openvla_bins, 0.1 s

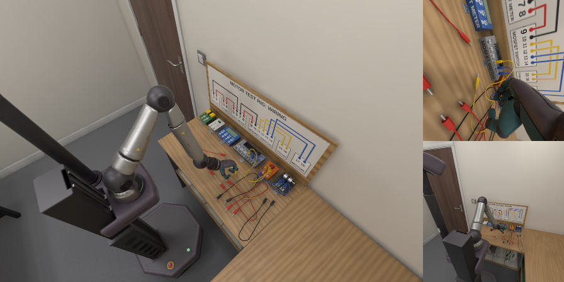R 115 188 1055, 48 79 39, 67 -61 42, 10, tips 17 30 106, 18 64 108, 6 44 74, -9 40 66, -21 40 60. Base. Camera 1862, -7 -60 -80

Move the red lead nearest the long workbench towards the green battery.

121 141 119 140 135 149 25 128 128 128 128 128 128 128 128 128 128 128 128 128 128 128 128 128 128
